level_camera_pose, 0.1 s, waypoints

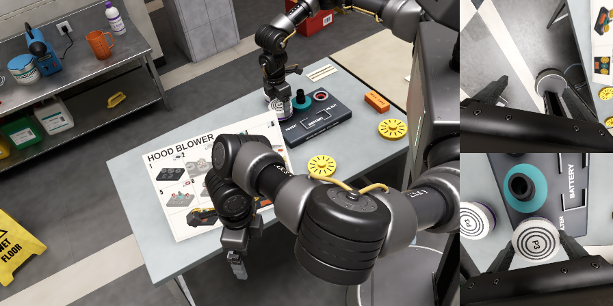R -9 1005 1165, 0 100 0, 47 0 -88, 85. L -114 783 463, 0 100 0, 22 0 97, 110. Base. Camera 1100, -14 71 69, 98 19 0
R498751541500600500547500412085 L472696366500600500522500597110 B500500500

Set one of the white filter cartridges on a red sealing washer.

R498751541500600500460500409075 L472695366500600500522500597110
